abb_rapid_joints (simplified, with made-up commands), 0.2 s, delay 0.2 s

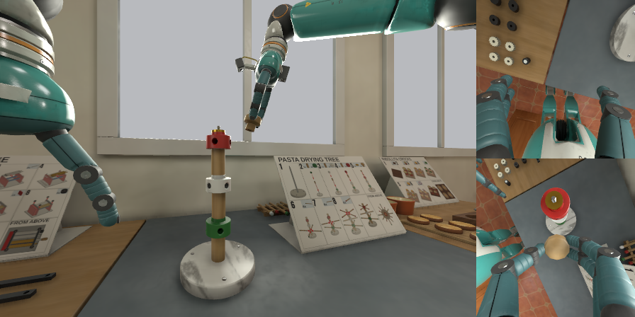R joints 121 78 -91 84 -53 89 -110, 483 -263 352, 10 29 -95, 81 -58 -9, 29, tips 0 -23 145, 12 23 146, -12 23 146. L joints 100 47 -71 102 -78 93 -13, 418 64 193, 0 0 -100, 0 -100 0, 126, tips 0 75 145, 12 -74 147, -12 -74 147. Torso joints 486. Base. Head -31 0. Camera 186 -46 256, 86 -51 0, -51 -86 0
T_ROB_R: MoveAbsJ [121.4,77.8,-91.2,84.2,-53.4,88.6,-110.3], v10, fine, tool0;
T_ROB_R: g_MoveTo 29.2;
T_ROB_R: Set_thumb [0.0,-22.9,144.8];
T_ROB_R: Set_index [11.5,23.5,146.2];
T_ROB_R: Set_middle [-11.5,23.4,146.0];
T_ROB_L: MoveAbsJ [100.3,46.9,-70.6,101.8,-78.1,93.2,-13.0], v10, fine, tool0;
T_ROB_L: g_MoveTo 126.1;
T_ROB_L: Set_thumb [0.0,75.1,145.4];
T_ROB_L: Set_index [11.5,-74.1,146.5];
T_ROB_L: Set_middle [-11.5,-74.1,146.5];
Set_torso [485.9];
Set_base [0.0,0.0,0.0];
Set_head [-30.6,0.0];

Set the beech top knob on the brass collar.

T_ROB_R: MoveAbsJ [125.2,54.1,-89.3,60.2,-61.3,105.4,-149.0], v500, fine, tool0;
T_ROB_R: g_MoveTo 14.4;
T_ROB_R: Set_thumb [0.0,-0.1,135.4];
T_ROB_R: Set_index [11.5,5.3,140.5];
T_ROB_R: Set_middle [-11.5,5.4,140.3];
T_ROB_L: MoveAbsJ [100.7,47.1,-70.4,102.1,-78.0,93.4,-12.7], v10, fine, tool0;
Set_torso [484.4];
Set_base [-0.1,-0.1,0.0];
